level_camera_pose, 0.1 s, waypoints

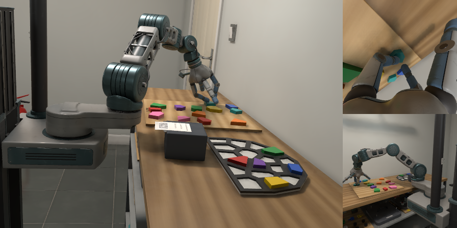R 200 312 1489, 50 87 7, 86 -50 12, 13, tips 0 -14 156, 124 0 138, 0 18 158, -124 0 138. Base. Camera 359, 2 26 97, 100 -9 0
R550578622550587507586450512013t500500500i500500500m500500500r500500500 B500500500

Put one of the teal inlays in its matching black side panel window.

R549578622548587507586451512021t500491504m500500501
